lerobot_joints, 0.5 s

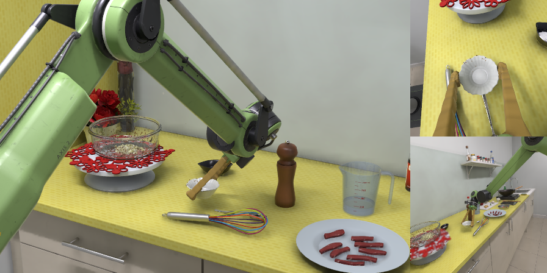R joints 7 52 129 38 93 84, 895 57 937, 0 61 -79, 100 0 0, 87. Torso joints 303. Camera -454 -716 1631, 82 46 -34, 49 -87 0
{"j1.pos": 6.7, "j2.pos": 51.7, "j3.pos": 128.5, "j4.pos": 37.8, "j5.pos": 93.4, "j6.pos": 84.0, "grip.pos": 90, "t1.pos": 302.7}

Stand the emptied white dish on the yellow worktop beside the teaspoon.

{"j1.pos": 6.8, "j2.pos": 54.2, "j3.pos": 130.9, "j4.pos": 37.6, "j5.pos": 93.3, "j6.pos": 83.9, "grip.pos": 69, "t1.pos": 302.8}
